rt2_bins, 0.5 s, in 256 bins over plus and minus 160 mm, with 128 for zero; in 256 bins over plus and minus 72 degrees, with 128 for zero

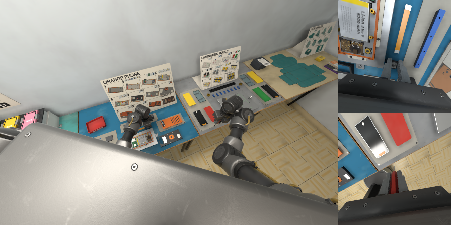R 532 -211 141, 0 0 -100, 36 -93 0, 16. L 436 275 17, -1 0 -100, 80 60 0, 17. Base. Camera 116 18 841, 50 13 -86, 26 -97 0

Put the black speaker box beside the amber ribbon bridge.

0 128 128 128 128 128 128 254 127 128 123 128 128 128 255 128 128 128
